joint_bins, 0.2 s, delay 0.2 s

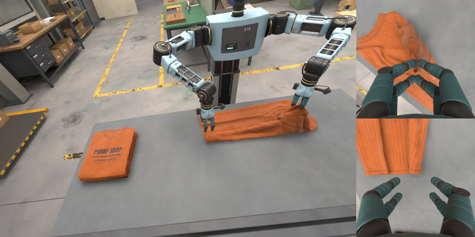R joints 99 51 -117 99 92 -69 43, 482 -250 946, 0 0 -100, 100 6 0, 59, tips 19 -38 131, 19 38 131, -19 38 131, -19 -37 131. L joints 92 52 -101 104 -91 81 15, 472 217 992, 0 0 -100, 80 -60 0, 0, tips 18 10 129, 19 -6 128, -19 -5 128, -19 5 128. Torso joints 772. Base. Camera 1086 -351 1635, -70 -6 -71, 6 99 -13

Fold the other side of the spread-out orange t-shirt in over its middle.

129 129 128 130 127 128 129 136 128 128 128 128 128 128 128 128 128 128 128 128 128 129 128 130 128 128 129 0 128 128 128 128 128 128 128 128 128 128 128 128 128 155 128 128
